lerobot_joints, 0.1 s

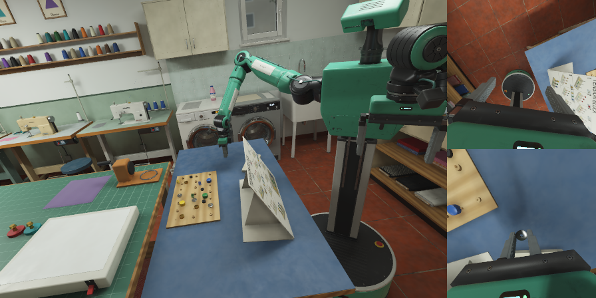R joints 44 121 -95 114 -86 40 -120, 173 -669 912, 0 -1 -100, -94 -34 0, 24. L joints 112 20 -93 83 -70 97 -117, 610 51 1253, 0 0 -100, 0 -100 0, 110. Torso joints 710. Base. Camera 1142 -34 1511, -75 -50 -44, -50 86 -12
{"right_j1.pos": 44.4, "right_j2.pos": 120.9, "right_j3.pos": -95.1, "right_j4.pos": 114.3, "right_j5.pos": -85.7, "right_j6.pos": 40.0, "right_j7.pos": -119.5, "right_grip.pos": 22, "left_j1.pos": 112.0, "left_j2.pos": 20.5, "left_j3.pos": -93.3, "left_j4.pos": 83.0, "left_j5.pos": -70.0, "left_j6.pos": 96.9, "left_j7.pos": -116.8, "left_grip.pos": 100, "t1.pos": 710.0, "forward.pos": 0.0, "left.pos": 0.0, "turn_left.pos": 0.0}

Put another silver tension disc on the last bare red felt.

{"right_j1.pos": 43.5, "right_j2.pos": 127.1, "right_j3.pos": -100.1, "right_j4.pos": 122.8, "right_j5.pos": -90.8, "right_j6.pos": 35.1, "right_j7.pos": -116.7, "right_grip.pos": 0, "left_j1.pos": 112.1, "left_j2.pos": 20.4, "left_j3.pos": -93.3, "left_j4.pos": 82.9, "left_j5.pos": -70.0, "left_j6.pos": 96.9, "left_j7.pos": -116.9, "left_grip.pos": 100, "t1.pos": 709.0, "forward.pos": 0.0, "left.pos": 0.0, "turn_left.pos": 0.0}
